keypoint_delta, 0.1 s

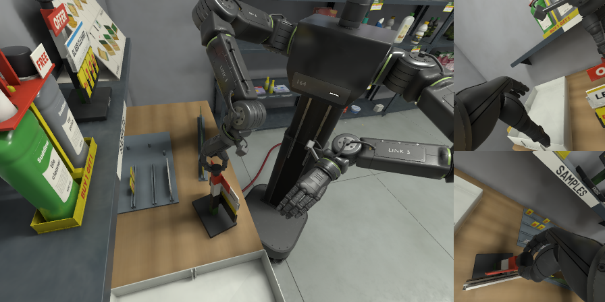R 3 487 428, 17 99 -3, -98 17 14, 25, tips 12 19 104, 20 57 105, 6 58 105, -8 35 47, -18 35 43. L 197 487 319, -42 89 -20, 60 43 68, 81, tips 13 10 103, 18 -89 104, 3 -90 105, -11 -90 102, -24 -88 86. Base. Camera 1609, 5 70 72, 100 -7 0

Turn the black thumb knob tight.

R499500500486502502515497498t502510498i499496499m500497499r500500500l500500500 L500500500 B500500500
